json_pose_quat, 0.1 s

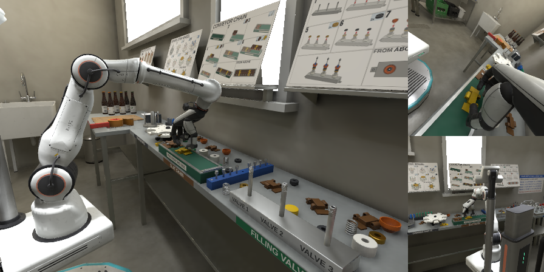R 539 -93 61, -2 0 -100, 5 100 0, 28, tips 23 32 155, 24 101 156, 9 62 105, -14 57 92, -31 57 82. Base. Camera -106 -788 364, 72 64 -25, 67 -75 1
{"arm": {"position": [0.539, -0.093, 0.061], "rotation": [0.008, -0.024, -1.000, 0.000], "gripper": 0.028, "thumb": [0.023, 0.032, 0.155], "index": [0.024, 0.101, 0.156], "middle": [0.009, 0.062, 0.105], "ring": [-0.014, 0.057, 0.092], "little": [-0.031, 0.057, 0.082]}, "base": [0.000, 0.000, 0.000]}

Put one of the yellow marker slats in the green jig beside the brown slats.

{"arm": {"position": [0.539, -0.093, 0.075], "rotation": [0.003, -0.068, -0.998, 0.001], "gripper": 0.027, "thumb": [0.023, 0.033, 0.155], "ring": [-0.014, 0.057, 0.094], "little": [-0.031, 0.057, 0.083]}}
